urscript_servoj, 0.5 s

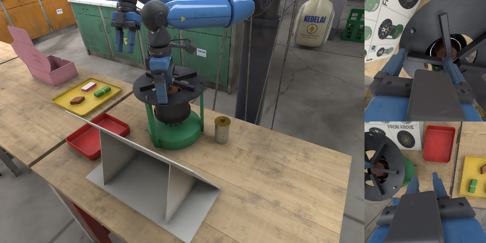R joints 23 3 123 17 -100 -29, 496 -320 307, 48 11 -87, 22 -97 0, 36. L joints -31 40 58 0 -98 -33, 577 -88 243, 0 0 -100, -90 -43 0, 94. Torso joints 845. Base. Camera 1068 314 639, -62 -44 -65, -53 85 -7
servoj([0.3999, 0.0445, 2.1404, 0.3026, -1.7425, -0.5056]) # right
rq_move(158) # right
servoj([-0.5470, 0.7031, 1.0147, 0.0025, -1.7176, -0.5773]) # left
rq_move(0) # left
set_torso([0.845])
set_base([0.000, 0.000, 0.0000])

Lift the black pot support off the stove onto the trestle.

servoj([0.3990, 0.0446, 2.1405, 0.3020, -1.7425, -0.5050]) # right
servoj([-0.5451, 0.7043, 1.0181, 0.0032, -1.7225, -0.5793]) # left
rq_move(61) # left
set_base([0.000, 0.000, 0.0003])
